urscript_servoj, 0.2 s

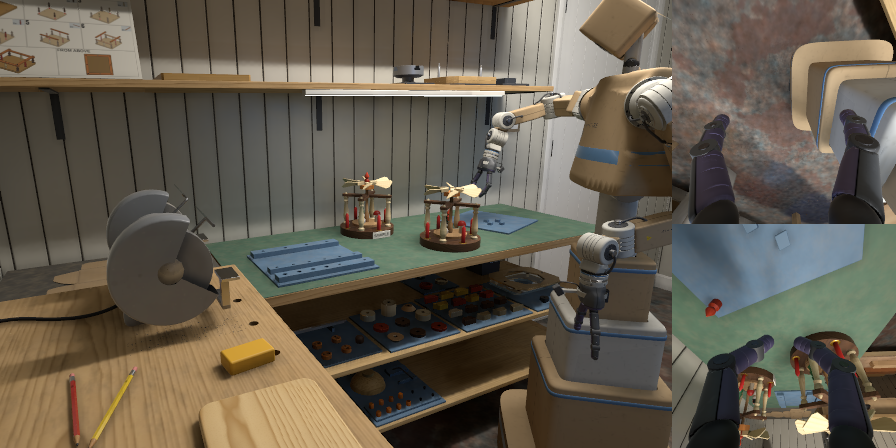R joints 110 84 -125 103 -55 5 -16, 355 -480 932, 27 20 -94, -57 82 1, 23, tips 0 -20 146, 0 19 146. L joints -33 -8 1 114 32 -78 54, 130 290 705, 0 0 -100, 0 -100 0, 126, tips 0 75 146, 0 -74 147. Torso joints 558. Base. Camera 490 1426 1263, 23 -94 -24, -97 -23 -1
servoj([1.9257, 1.4656, -2.1839, 1.7912, -0.9684, 0.0866, -0.2768]) # right
rq_move(209) # right
set_thumb([0.000, -0.020, 0.146]) # right
set_index([0.000, 0.019, 0.146]) # right
servoj([-0.5837, -0.1399, 0.0127, 1.9924, 0.5558, -1.3636, 0.9354]) # left
rq_move(0) # left
set_thumb([0.000, 0.075, 0.146]) # left
set_index([0.000, -0.074, 0.147]) # left
set_torso([0.558])
set_base([0.000, 0.000, 0.0000])

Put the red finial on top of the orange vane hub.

servoj([1.8303, 1.4248, -2.1938, 1.6489, -0.8054, 0.0544, -0.1171]) # right
